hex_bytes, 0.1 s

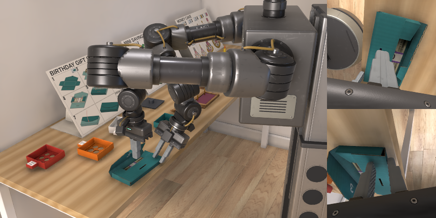R -40 708 1080, -50 86 -12, 75 36 -55, 21. L -113 649 1010, -1 100 0, -80 -1 60, 0. Base. Camera 736, -2 43 90, 100 4 0

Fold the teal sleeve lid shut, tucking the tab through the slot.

800800800800800800D2089F8518557F880481FFFF800800800
